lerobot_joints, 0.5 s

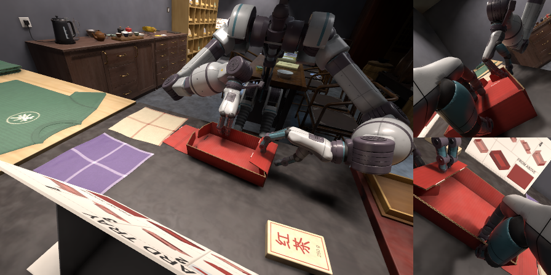R joints 70 32 -51 129 22 -105 62, 617 -54 862, -1 0 -100, 100 -3 -1, 0, tips 20 44 152, 29 61 153, 5 60 154. L joints 77 45 -45 86 127 -71 -75, 720 138 891, -5 -56 -82, 7 82 -57, 48, tips 21 -24 153, 30 -94 155, 6 -90 154. Torso joints 397. Base. Camera 1273 85 1271, -78 -27 -56, -38 92 10
{"right_j1.pos": 69.8, "right_j2.pos": 32.3, "right_j3.pos": -50.6, "right_j4.pos": 129.2, "right_j5.pos": 22.5, "right_j6.pos": -104.9, "right_j7.pos": 61.6, "right_grip.pos": 0, "right_thumb_x.pos": 19.8, "right_thumb_y.pos": 43.7, "right_thumb_z.pos": 152.5, "right_index_x.pos": 28.7, "right_index_y.pos": 61.4, "right_index_z.pos": 153.5, "right_middle_x.pos": 4.8, "right_middle_y.pos": 60.4, "right_middle_z.pos": 154.0, "left_j1.pos": 76.5, "left_j2.pos": 44.8, "left_j3.pos": -45.5, "left_j4.pos": 86.1, "left_j5.pos": 127.4, "left_j6.pos": -71.4, "left_j7.pos": -75.4, "left_grip.pos": 40, "left_thumb_x.pos": 21.2, "left_thumb_y.pos": -23.9, "left_thumb_z.pos": 153.4, "left_index_x.pos": 29.7, "left_index_y.pos": -93.9, "left_index_z.pos": 154.9, "left_middle_x.pos": 5.7, "left_middle_y.pos": -90.2, "left_middle_z.pos": 153.5, "t1.pos": 397.1, "forward.pos": 0.0, "left.pos": 0.0, "turn_left.pos": 0.0}

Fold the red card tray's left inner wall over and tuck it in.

{"right_j1.pos": 69.6, "right_j2.pos": 32.4, "right_j3.pos": -50.9, "right_j4.pos": 128.8, "right_j5.pos": 22.3, "right_j6.pos": -104.4, "right_j7.pos": 61.5, "right_grip.pos": 0, "right_thumb_x.pos": 22.6, "right_thumb_y.pos": 73.8, "right_thumb_z.pos": 140.4, "right_index_x.pos": 28.7, "right_index_y.pos": 43.4, "right_index_z.pos": 144.9, "right_middle_x.pos": 6.4, "right_middle_y.pos": 51.6, "right_middle_z.pos": 149.6, "left_j1.pos": 77.0, "left_j2.pos": 44.7, "left_j3.pos": -46.0, "left_j4.pos": 85.7, "left_j5.pos": 126.5, "left_j6.pos": -71.5, "left_j7.pos": -75.3, "left_grip.pos": 33, "left_thumb_x.pos": 21.2, "left_thumb_y.pos": -30.0, "left_thumb_z.pos": 153.4, "left_index_x.pos": 29.7, "left_index_y.pos": -85.9, "left_index_z.pos": 154.8, "left_middle_x.pos": 5.7, "left_middle_y.pos": -87.6, "left_middle_z.pos": 154.4, "t1.pos": 396.8, "forward.pos": 0.0, "left.pos": 0.1, "turn_left.pos": 0.0}
